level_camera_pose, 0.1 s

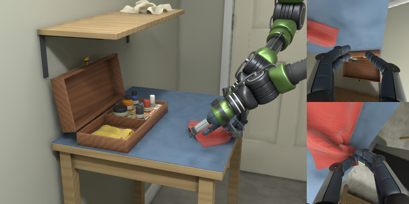R 266 528 1212, 2 97 25, 94 -11 33, 0, tips 0 -1 145, 12 0 147, -12 7 148. L 137 472 1075, -49 71 50, -71 0 -70, 35, tips 0 27 145, 12 -25 147, -12 -25 147. Base. Camera 559, 0 33 94, 100 0 0
R567632553502597525594489533000t500500500i500500500m500500500 L534618519451571550429500430035t500500500i500500500m500500500 B500500500

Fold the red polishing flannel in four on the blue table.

R566632552t500512494i500489495m500485494 Lt500499500
